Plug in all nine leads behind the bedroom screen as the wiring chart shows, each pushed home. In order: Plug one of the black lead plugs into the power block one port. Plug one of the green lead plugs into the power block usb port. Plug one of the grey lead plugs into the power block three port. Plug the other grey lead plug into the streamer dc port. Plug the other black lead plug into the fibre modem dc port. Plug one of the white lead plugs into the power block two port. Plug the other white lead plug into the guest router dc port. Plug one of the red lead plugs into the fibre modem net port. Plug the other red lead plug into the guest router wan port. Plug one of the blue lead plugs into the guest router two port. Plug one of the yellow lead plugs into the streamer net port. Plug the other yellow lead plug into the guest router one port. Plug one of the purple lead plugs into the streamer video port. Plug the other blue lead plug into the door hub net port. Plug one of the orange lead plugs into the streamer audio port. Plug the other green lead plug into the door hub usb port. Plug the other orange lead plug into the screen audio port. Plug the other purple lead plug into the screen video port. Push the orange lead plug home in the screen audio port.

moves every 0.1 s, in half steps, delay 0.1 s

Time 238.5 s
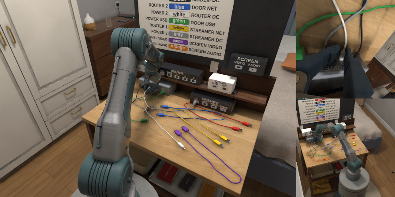C534 R495655507479593530420466549018e487552406

R495410472496500498500
R492404464
R497406453496500498500
R513422435496500498500
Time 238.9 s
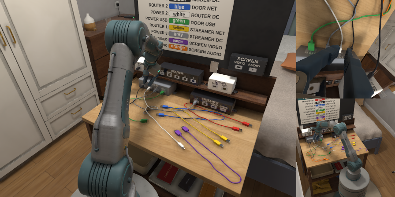C534 R494638502481594529419468550018e484544397

R532444420494500499500
R548468408494500499500
R558484404494500499500
R561494405496500498500
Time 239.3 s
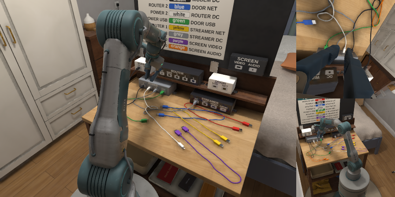C534 R499626487482595526419470551018e484535383

R561496405496500498500
R561496405495500496500
R562496404
R561498405494500499500
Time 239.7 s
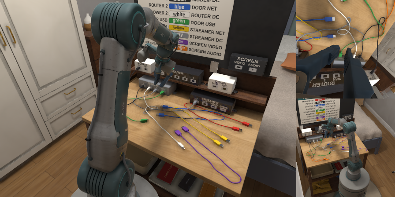C534 R512624467483596525419473551018e485530371

R560498403494500499500
R560498403495500496500
R560496403495500496500
R561496405495500496500
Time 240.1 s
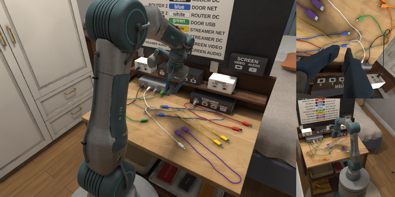C534 R524623448484596522418475552018e486526360

R561498405
R561498405495500496500
R561498405493500497500
R559498409493500497500
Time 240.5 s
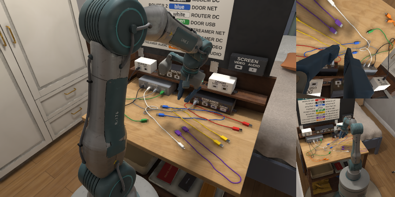C534 R537622428486597520418477553018e485524352

R555498414
R544498426496500498500
R533500446
R519500468496500498500
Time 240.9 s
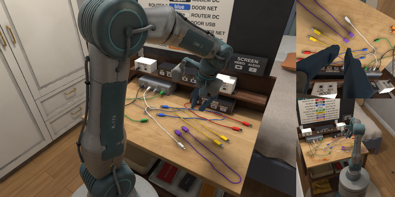C534 R548621411487597518418479553018e485524347

R509502484
hold
hold
hold
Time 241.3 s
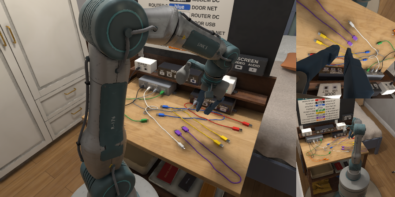C534 R551621407488598517418480554018e486524346

hold
hold
R496502501
hold
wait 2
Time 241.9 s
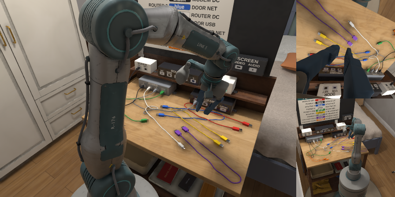C534 R551621407488598516418481554018e486524347

B499500500
B491501500
B478503500
B468505500
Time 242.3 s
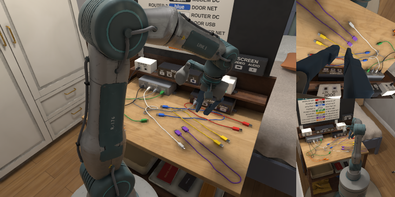C534 R550621405487598516418481554018e485524346

B469505501
B482503501
hold
hold
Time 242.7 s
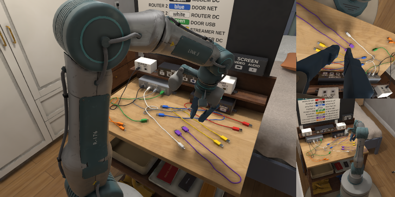C534 R543620396488598517418481554018e479524336

hold
hold
R493508497500516500500
R490518500501532502500
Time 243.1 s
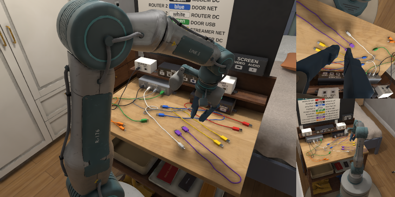C534 R544621397488598516418481554018e479524336

R486528501501548502500
R484532500503558500500
R483532500503564500500
R483532499504564501500
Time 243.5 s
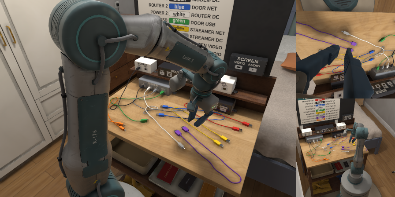C534 R541627397494598521443479579018e477523335

R482534499503562502500
R483534499504562502500
R484534499503564499500
R484534499502564498500
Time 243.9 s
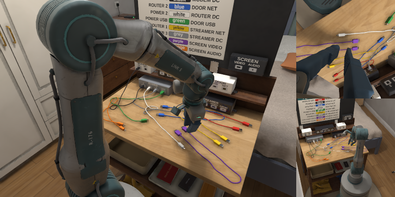C534 R538633397503597524484476596018e473523333

R484534497504562498500
R484534496504562500500
R483534496504564499500
R484534496501564498500
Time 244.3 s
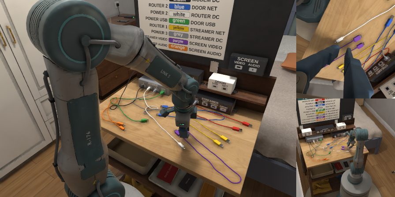C534 R535640397514596523527474593018e470522332

R483534496501564497500
R485534497503562496500
R486532497503560498500
R486528496503554497500
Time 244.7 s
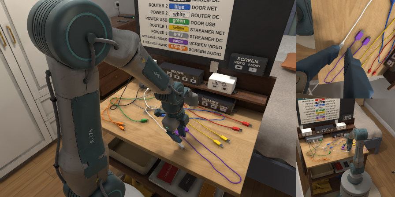C534 R532647397525596516564472571018e470522334

R489520497501538499500
R492512497501522498500
R497506498500512500500
R497504498500506500500
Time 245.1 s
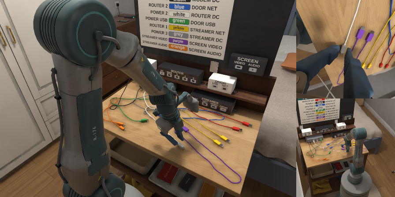C534 R531650397529595511579470553018e472523337

R498504499
R498504499500502500500
hold
hold
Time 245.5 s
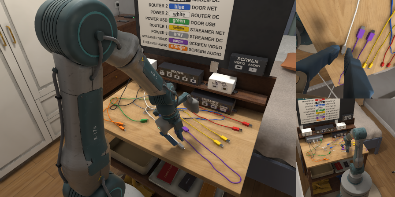C534 R531651397529595510580470552018e472523338

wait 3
R507520504
R513538510
R513546510
R509538505498498499494
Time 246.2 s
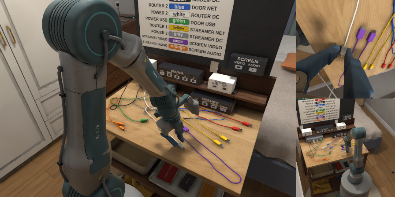C534 R532654398529595510580471552018e475524341

R504526500
R502516501
hold
hold
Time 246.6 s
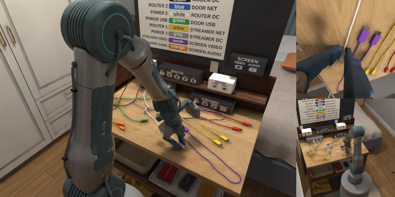C534 R533660399529595509580471553012e479525346

hold
R498508499500500500494
hold
hold
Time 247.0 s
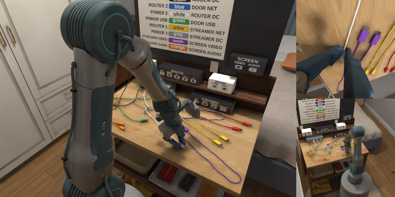C534 R533660399529595510580470552010e479525346

hold
R498502499
R498494499
R498482499
R499470497
